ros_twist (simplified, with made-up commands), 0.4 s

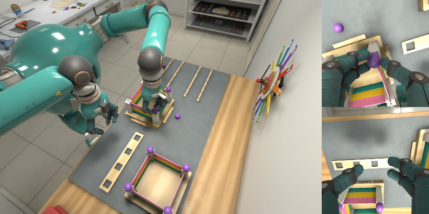R 446 -143 173, 1 0 -100, -8 100 0, 39, tips 0 -29 146, 12 28 147, -12 28 146. L 534 23 128, -1 0 -100, -28 -96 0, 15, tips 0 16 145, 12 -16 146, -12 -15 146. Camera 774 -295 651, -34 51 -79, 85 52 -3

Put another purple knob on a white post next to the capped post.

right_twist: {linear: {x: 0.000, y: 0.000, z: 0.000}, angular: {x: 0.00, y: 0.00, z: 0.00}}
right_gripper: {position: 0.039}
right_thumb: {thumb_x: 0.000, thumb_y: 0.000, thumb_z: 0.000}
right_index: {index_x: 0.000, index_y: 0.000, index_z: 0.000}
right_middle: {middle_x: 0.000, middle_y: 0.000, middle_z: 0.000}
left_twist: {linear: {x: 0.000, y: -0.001, z: 0.003}, angular: {x: 0.00, y: 0.00, z: 0.00}}
left_gripper: {position: 0.017}
left_thumb: {thumb_x: 0.000, thumb_y: 0.023, thumb_z: 0.007}
left_index: {index_x: 0.000, index_y: -0.021, index_z: 0.006}
left_middle: {middle_x: 0.000, middle_y: -0.017, middle_z: 0.004}
